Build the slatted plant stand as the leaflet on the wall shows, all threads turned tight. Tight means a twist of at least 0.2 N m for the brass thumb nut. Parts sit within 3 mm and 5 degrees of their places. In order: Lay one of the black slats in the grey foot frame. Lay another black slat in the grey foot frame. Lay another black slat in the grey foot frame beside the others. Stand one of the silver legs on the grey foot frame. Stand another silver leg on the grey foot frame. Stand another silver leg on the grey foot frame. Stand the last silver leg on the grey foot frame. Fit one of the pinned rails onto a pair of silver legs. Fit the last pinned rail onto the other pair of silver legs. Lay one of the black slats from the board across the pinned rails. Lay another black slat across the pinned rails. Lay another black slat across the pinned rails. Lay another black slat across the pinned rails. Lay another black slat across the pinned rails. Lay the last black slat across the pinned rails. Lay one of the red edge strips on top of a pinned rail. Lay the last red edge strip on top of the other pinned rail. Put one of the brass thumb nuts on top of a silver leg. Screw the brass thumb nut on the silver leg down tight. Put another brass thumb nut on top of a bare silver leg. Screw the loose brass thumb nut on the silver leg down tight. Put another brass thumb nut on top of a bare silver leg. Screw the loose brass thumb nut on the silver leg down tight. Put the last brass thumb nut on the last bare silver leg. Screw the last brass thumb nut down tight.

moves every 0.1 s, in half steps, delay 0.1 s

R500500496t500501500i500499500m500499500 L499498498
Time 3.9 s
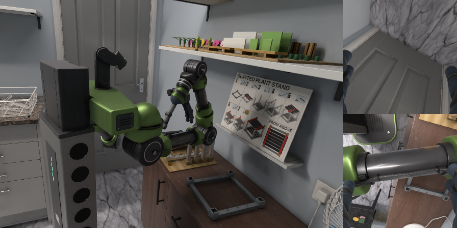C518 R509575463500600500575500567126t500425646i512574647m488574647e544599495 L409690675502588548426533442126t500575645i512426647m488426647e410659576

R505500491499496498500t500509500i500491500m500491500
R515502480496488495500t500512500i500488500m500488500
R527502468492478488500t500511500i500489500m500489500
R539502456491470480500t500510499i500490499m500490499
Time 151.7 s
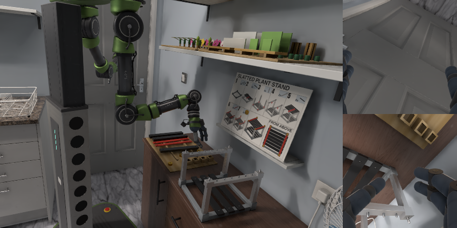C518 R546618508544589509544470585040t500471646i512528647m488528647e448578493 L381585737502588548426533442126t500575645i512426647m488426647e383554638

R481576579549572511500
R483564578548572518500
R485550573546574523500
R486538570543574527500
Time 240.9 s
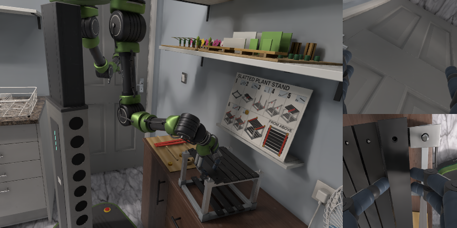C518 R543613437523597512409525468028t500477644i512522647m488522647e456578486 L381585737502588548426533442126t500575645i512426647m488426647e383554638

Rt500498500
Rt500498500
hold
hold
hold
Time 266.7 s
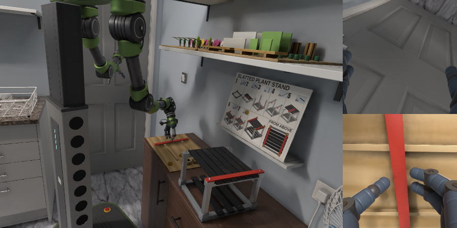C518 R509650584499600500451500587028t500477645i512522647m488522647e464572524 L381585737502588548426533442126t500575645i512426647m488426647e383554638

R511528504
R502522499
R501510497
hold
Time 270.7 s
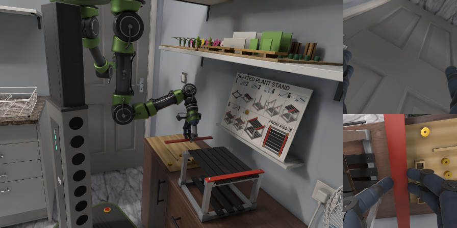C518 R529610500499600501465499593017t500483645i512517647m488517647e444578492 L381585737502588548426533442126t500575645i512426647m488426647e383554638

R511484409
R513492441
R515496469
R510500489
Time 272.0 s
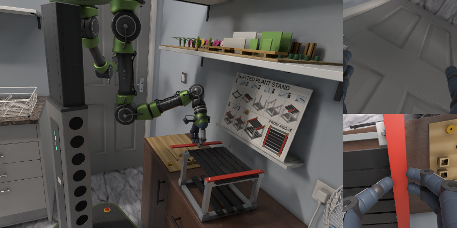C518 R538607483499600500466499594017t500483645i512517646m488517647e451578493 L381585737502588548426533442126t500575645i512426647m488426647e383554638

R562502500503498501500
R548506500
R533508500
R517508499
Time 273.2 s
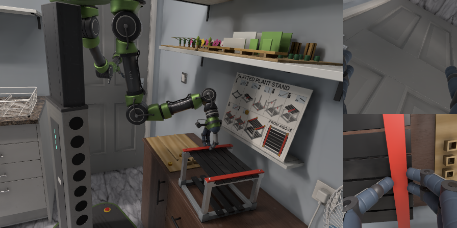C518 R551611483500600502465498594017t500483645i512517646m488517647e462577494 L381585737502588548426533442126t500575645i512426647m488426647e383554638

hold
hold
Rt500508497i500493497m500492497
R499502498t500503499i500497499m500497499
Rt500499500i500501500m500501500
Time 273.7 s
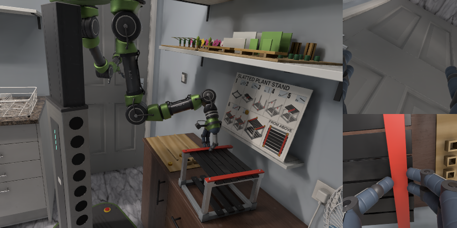C518 R551612483500600502466498594017t500483645i512517646m488517647e461577494 L381585737502588548426533442126t500575645i512426647m488426647e383554638

Rt500498500i500502500m500502500
Rt500496500i500503500m500503500
Rt500495500i500504500m500504500
Ri500503500m500504500
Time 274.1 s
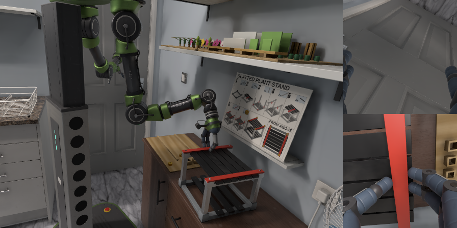C518 R551612483500600502466498594023t500480644i512521646m488520647e461577494 L381585737502588548426533442126t500575645i512426647m488426647e383554638

R499502498t500496501m500504500
Rt500497501m500503500
Rt500497501m500501500
hold
Rt500497501m500499500
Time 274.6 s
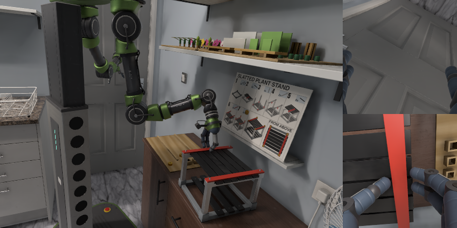C518 R551612483500600502466498594028t500478645i512522646m488523647e461577494 L381585737502588548426533442126t500575645i512426647m488426647e383554638

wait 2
R498488496t500497501
R497476499i500499500
R490468511501496497500t500499500
R479470527501492497500t500501500i500499500
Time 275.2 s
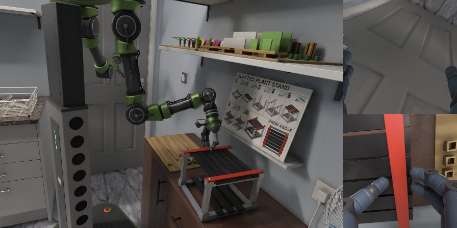C518 R550609484500600502466498594030t500475646i512522646m488522647e462577494 L381585737502588548426533442126t500575645i512426647m488426647e383554638

R461480549500486496500i500501500
R447492566499484498500i500501500
R435514580500482500500
R432536586499480503500
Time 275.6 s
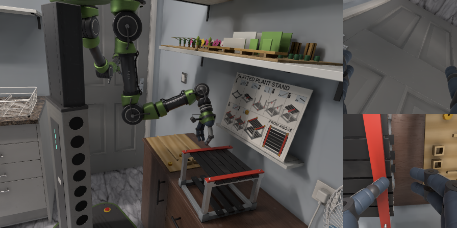C518 R543607494502600502457499590029t500476646i512522646m488522647e454578494 L381585737502588548426533442126t500575645i512426647m488426647e383554638

R430556587499480503500
R430568583499482503500
R429576576501484502500
R429582570501484502500
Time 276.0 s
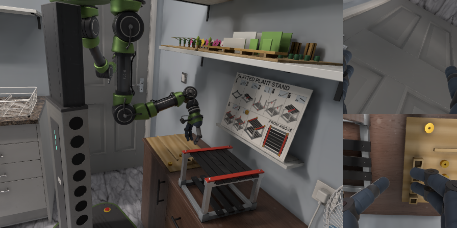C518 R532616508500600500448500586029t500476646i512523647m488522647e445578492 L381585737502588548426533442126t500575645i512426647m488426647e383554638

R425586558503482501500
R421592543503480501500
R420596521502478499500
R421596501500478500500
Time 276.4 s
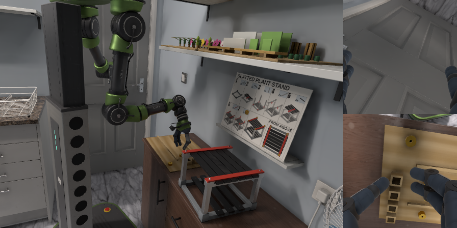C518 R519631518500600500439500579029t500476646i512523647m488522647e437577486 L381585737502588548426533442126t500575645i512426647m488426647e383554638

R432588485500480500500
R445574477500484500500
R465552481
R483534488
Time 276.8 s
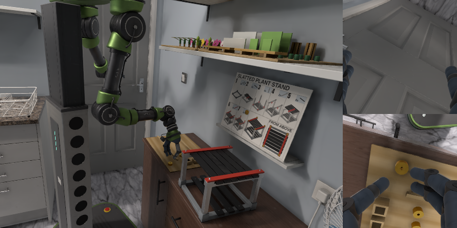C518 R507647516500600500430500572029t500476646i512523647m488522647e427574477 L381585737502588548426533442126t500575645i512426647m488426647e383554638

R495516494
hold
hold
hold
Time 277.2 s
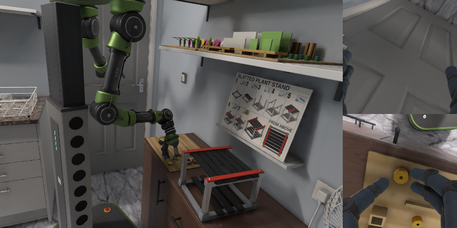C518 R507649515500600500430500572029t500476646i512523647m488522647e427574477 L381585737502588548426533442126t500575645i512426647m488426647e383554638

R505510502
R510522507
R510528507
R506530504
R503528501
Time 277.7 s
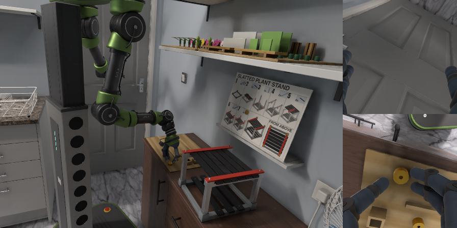C518 R508651516500600500430500572029t500476646i512523647m488522647e429575478 L381585737502588548426533442126t500575645i512426647m488426647e383554638

R502526499
hold
hold
R498502496
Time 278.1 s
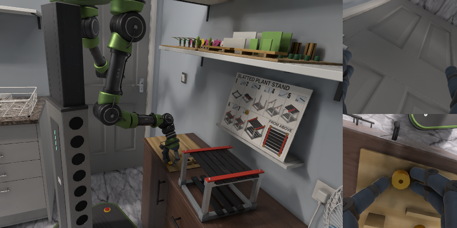C518 R508656517500600500430500572029t500476646i512523647m488522647e430575479 L381585737502588548426533442126t500575645i512426647m488426647e383554638

hold
Rt500505500i500495500m500495500
hold
Rt500505500i500495500m500495500
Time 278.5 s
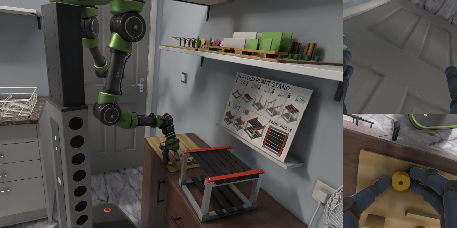C518 R508656516500600500430500572023t500480646i512520647m488519647e430575479 L381585737502588548426533442126t500575645i512426647m488426647e383554638

Rt500501500i500499500m500499500
Rt500507497i500495498m500495498
Rt500514494i500490496m500489496
Rt500519492i500486495m500485495
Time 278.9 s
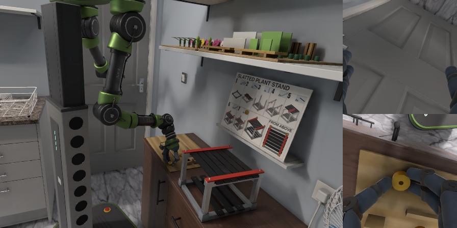C518 R508656516500600500430500572018t500482645i512517646m488518646e430575479 L381585737502588548426533442126t500575645i512426647m488426647e383554638

Ri500486495m500485494
Rt500517493i500485495m500484494
Ri500486495
Rt500516493
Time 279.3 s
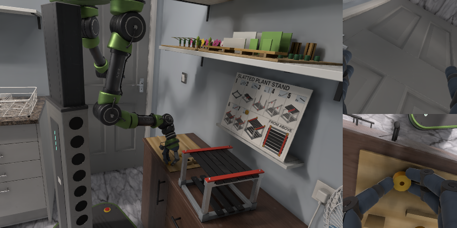C518 R508656516500600500430500572015t500484644i512516646m488517646e430575479 L381585737502588548426533442126t500575645i512426647m488426647e383554638

Ri500487495m500485494
hold
Rt500515494
R501498497
R501484497
R504468498i500488495
R515450504
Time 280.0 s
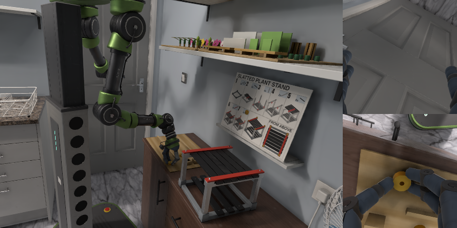C518 R508655516500600500430500572016t500484644i512516646m488517646e430575479 L381585737502588548426533442126t500575645i512426647m488426647e383554638

R531436510
R554420513502498499500
R570408508
R582402496
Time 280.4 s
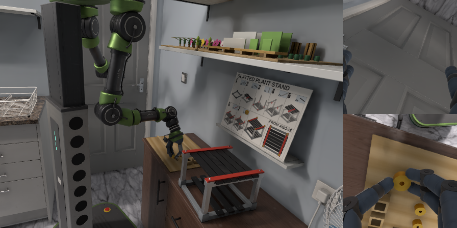C518 R516642518500600501430500571016t500484644i512516646m488517646e432576482 L381585737502588548426533442126t500575645i512426647m488426647e383554638

R587402483500498500500
R590406466
R591410454500496500500
R591416443500496500500
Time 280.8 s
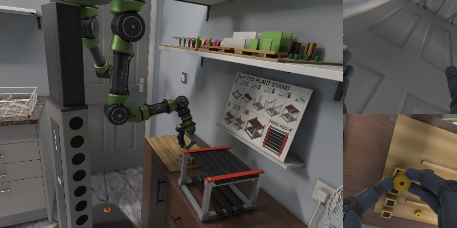C518 R529627515500600501429499570016t500484644i512516646m488517646e438578488 L381585737502588548426533442126t500575645i512426647m488426647e383554638

R590420437
R591426430499496498500
R590432424499494498500
R591438419
